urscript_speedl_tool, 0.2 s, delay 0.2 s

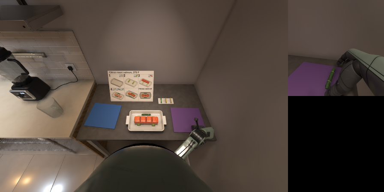R 452 814 355, 7 81 58, 99 1 -12, 68, tips 19 -4 149, 20 115 151, 8 53 89, -13 48 79. Base. Head 0 50. Camera 1724, 0 77 64, 100 0 0

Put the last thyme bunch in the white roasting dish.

speedl(in_tool([-0.002, -0.005, 0.033, 0.00, 0.00, 0.00]), a=5)
rq_move(101)
set_thumb([0.000, -0.021, 0.000])
set_index([-0.005, 0.016, -0.001])
set_middle([0.000, 0.000, 0.010])
set_ring([0.000, 0.000, 0.010])
set_base([0.000, 0.000, 0.00])
set_head([0.00, 0.00])
